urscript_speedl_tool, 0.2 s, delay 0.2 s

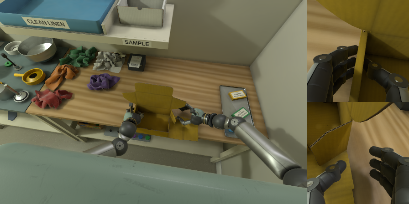R 165 773 383, -73 52 46, 34 -31 89, 40, tips 0 -29 145, 23 28 147, 0 28 146, -23 28 147. L -110 768 385, 2 69 72, 100 3 -6, 4, tips 0 14 143, 23 -7 146, 0 -8 146, -23 -9 146. Base. Head 8 59. Camera 813, 0 86 52, 100 0 0

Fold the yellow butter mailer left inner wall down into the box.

speedl(in_tool([0.000, 0.000, 0.000, 0.00, 0.00, 0.00]), a=5) # right
rq_move(174) # right
set_thumb([0.000, 0.000, 0.000]) # right
set_index([0.000, 0.000, 0.000]) # right
set_middle([0.000, 0.000, 0.000]) # right
set_ring([0.000, 0.000, 0.000]) # right
speedl(in_tool([-0.010, -0.001, 0.012, 0.00, 0.00, 0.00]), a=5) # left
rq_move(254) # left
set_thumb([0.000, 0.000, 0.000]) # left
set_index([0.000, 0.000, 0.000]) # left
set_middle([0.000, 0.000, 0.000]) # left
set_ring([0.000, 0.000, 0.000]) # left
set_base([0.000, 0.000, 0.00])
set_head([0.00, 0.00])
